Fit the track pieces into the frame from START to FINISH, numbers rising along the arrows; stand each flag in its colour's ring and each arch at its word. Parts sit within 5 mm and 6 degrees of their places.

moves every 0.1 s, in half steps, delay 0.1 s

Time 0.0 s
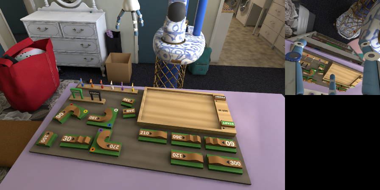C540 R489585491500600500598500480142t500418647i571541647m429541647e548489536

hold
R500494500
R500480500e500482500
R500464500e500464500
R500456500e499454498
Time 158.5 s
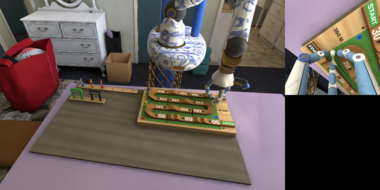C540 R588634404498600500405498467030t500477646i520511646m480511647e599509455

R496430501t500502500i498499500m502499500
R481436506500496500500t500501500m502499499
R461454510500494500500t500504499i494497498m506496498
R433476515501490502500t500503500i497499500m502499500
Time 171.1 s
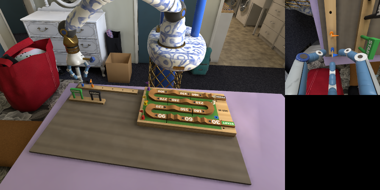C540 R422634441500600501434501425038t500473647i524513646m477513646e489523441

R501538502
R502530499
R499522498500500500500t500503500i498499500m502499500
R500512500t500505500i496498500m504498500
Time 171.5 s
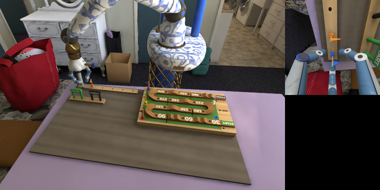C540 R423641441500600500434500425038t500473647i523513646m477513646e486528441

R500506500t500505500
Rt500505500i496498500m504498500
R500500500t500505500i496498500m504498500
Rt500505500i496498500m504498500
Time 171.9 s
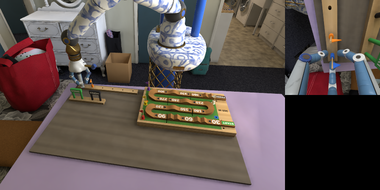C540 R422643441500600500434500425028t500479647i519511646m481511646e485529441

Rt500505500i496498500m504498500
Rt500505500i496498500m504497500
Rt500505500i496498500m504497500
Rt500505500i496498500m504497500
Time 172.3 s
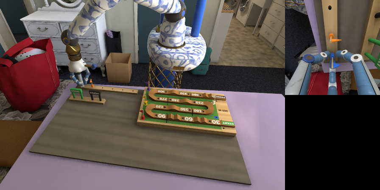C540 R422643441500600500434500425017t500485647i515509646m485509647e485529441

Rt500505500i496498500m504498500
Rt500505500i496498500m505498500
Rt500501500i496497500m503499500
Rt500503498i496498498m504498497
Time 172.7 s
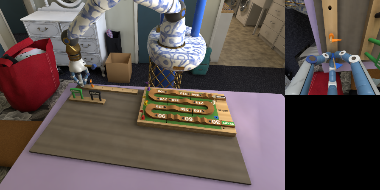C540 R422643441500600500434500425009t500490647i512507647m488507647e485529441

Rt500506496i492495495m508495495
R500498500t500508496i491495494m510494494
R500488500
R502472499
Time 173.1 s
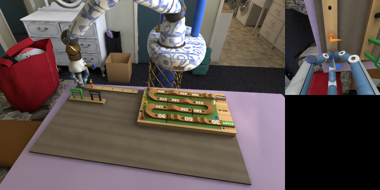C540 R422642441500600500434500425007t500490646i511506646m489506646e485529441

R511448496500502500500
R523428493500506500500e539452491
R545418483500514500500
R569420471500520500500
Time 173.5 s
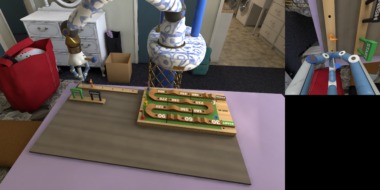C540 R426631440500600500432500427007t500490646i511506646m489506646e490522441

R593438463501526497500
R610462458501532497500
R621484452501534497500
R625494451499534498500e596466479
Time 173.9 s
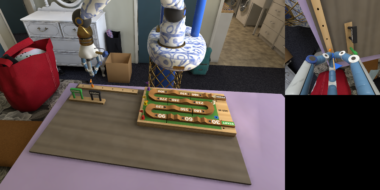C540 R446620433500600500419499441007t500490646i511506646m489506646e507508438

R623500452499534498500e595474482
R623500452501534497500
R623500452501534497500
R623500452501534497500
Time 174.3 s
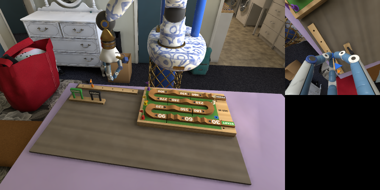C540 R471619423500600500407500463007t500490646i511506646m489506646e527502435

R623500452499534498500
R623500452499534498500
R623500452499534498500e595496507
R623500452499534498500
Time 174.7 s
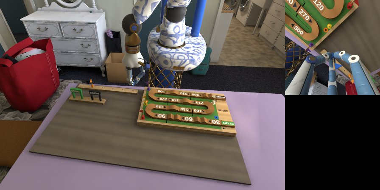C540 R497619414500600500401500487007t500490646i511506646m489506646e546498437

R624500453499536498500
R622500454499534498500
R624500453501534497500
R623500452502534499500
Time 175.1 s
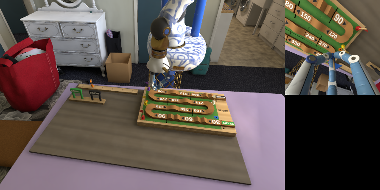C540 R523619405500600500401500511007t500490646i511506646m489506646e565499440

R623500452499534498500e587524522
R624500453497534499500
R623502452499534498500
R623510452499536498500
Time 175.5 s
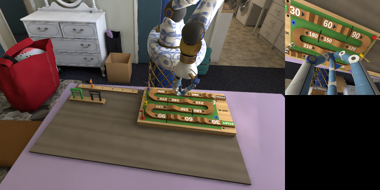C540 R548619395500600500406500535007t500490646i511506646m489506646e584504445

R621526452499534498500
R618542455499534498500
R603556460499530498500e554566493
R584560468499524498500e545564490
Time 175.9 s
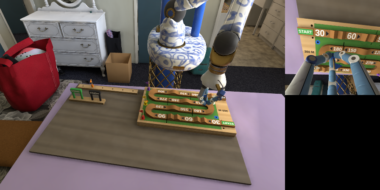C540 R573626386500600501418499557007t500490646i511506646m489506646e597514446

R558548477497516499500
R535530484497510499500
R515514493
hold
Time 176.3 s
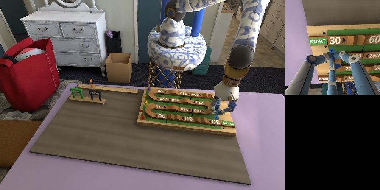C540 R584634382499600501424499565007t500490646i511506646m489506646e604524445

R500500500
hold
hold
R499500498501494504500
R501502496502490508500
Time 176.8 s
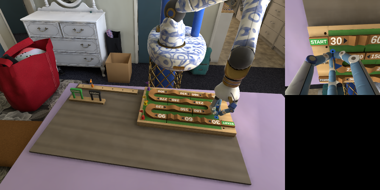C540 R585635382500600500424500565007t500490646i511506646m489506646e605525445

R501506497504492507500
R502510499
R500512500500498500500
R498512501
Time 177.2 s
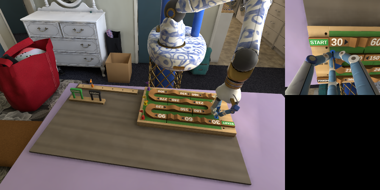C540 R585636381496600502421495561007t500490646i511506646m489506646e606527444

R498512501
R500512500
R500510500
R500506500
